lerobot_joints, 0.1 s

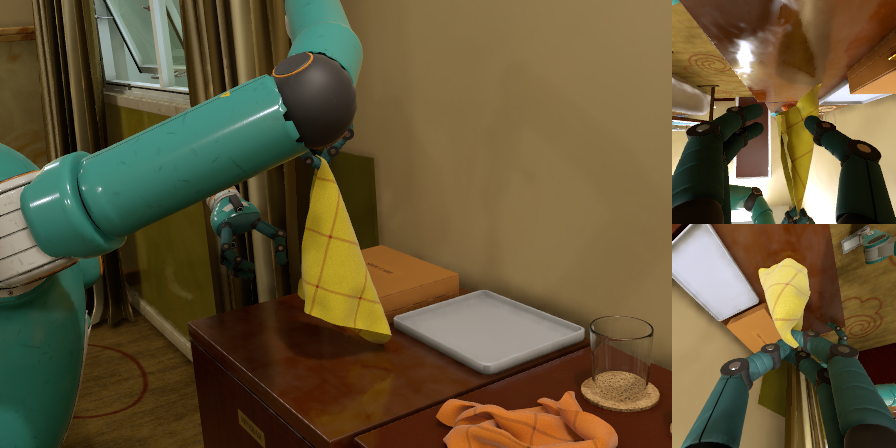R joints 122 62 -64 94 109 -90 -92, 516 -89 322, 16 26 -95, -92 40 -5, 0, tips 0 0 144, 12 9 145, -12 2 147. L joints 59 63 -33 109 -70 57 40, 476 81 124, 4 -83 -56, 100 0 7, 45, tips 0 32 146, 12 -31 147, -12 -31 147. Torso joints 420. Base. Camera -37 -1070 520, 48 84 -26, 85 -51 -7
{"right_j1.pos": 122.2, "right_j2.pos": 62.1, "right_j3.pos": -64.3, "right_j4.pos": 94.4, "right_j5.pos": 108.6, "right_j6.pos": -90.5, "right_j7.pos": -92.4, "right_grip.pos": 0, "right_thumb_x.pos": 0.0, "right_thumb_y.pos": -0.3, "right_thumb_z.pos": 143.9, "right_index_x.pos": 11.5, "right_index_y.pos": 8.6, "right_index_z.pos": 144.7, "right_middle_x.pos": -11.5, "right_middle_y.pos": 2.4, "right_middle_z.pos": 147.0, "left_j1.pos": 59.3, "left_j2.pos": 63.4, "left_j3.pos": -32.7, "left_j4.pos": 109.5, "left_j5.pos": -70.0, "left_j6.pos": 57.4, "left_j7.pos": 39.5, "left_grip.pos": 36, "left_thumb_x.pos": 0.0, "left_thumb_y.pos": 31.6, "left_thumb_z.pos": 145.9, "left_index_x.pos": 11.5, "left_index_y.pos": -30.6, "left_index_z.pos": 146.8, "left_middle_x.pos": -11.5, "left_middle_y.pos": -30.7, "left_middle_z.pos": 146.7, "t1.pos": 420.4, "forward.pos": 0.0, "left.pos": 0.0, "turn_left.pos": 0.0}

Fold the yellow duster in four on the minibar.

{"right_j1.pos": 122.2, "right_j2.pos": 62.1, "right_j3.pos": -64.3, "right_j4.pos": 94.4, "right_j5.pos": 108.6, "right_j6.pos": -90.5, "right_j7.pos": -92.4, "right_grip.pos": 0, "right_thumb_x.pos": 0.0, "right_thumb_y.pos": 11.3, "right_thumb_z.pos": 137.3, "right_index_x.pos": 11.5, "right_index_y.pos": 2.1, "right_index_z.pos": 142.0, "right_middle_x.pos": -11.5, "right_middle_y.pos": -10.4, "right_middle_z.pos": 140.9, "left_j1.pos": 59.7, "left_j2.pos": 60.2, "left_j3.pos": -33.5, "left_j4.pos": 108.6, "left_j5.pos": -70.2, "left_j6.pos": 55.5, "left_j7.pos": 40.2, "left_grip.pos": 28, "left_thumb_x.pos": 0.0, "left_thumb_y.pos": 25.7, "left_thumb_z.pos": 145.9, "left_index_x.pos": 11.5, "left_index_y.pos": -25.7, "left_index_z.pos": 146.8, "left_middle_x.pos": -11.5, "left_middle_y.pos": -25.8, "left_middle_z.pos": 146.7, "t1.pos": 420.4, "forward.pos": 0.0, "left.pos": 0.0, "turn_left.pos": 0.0}
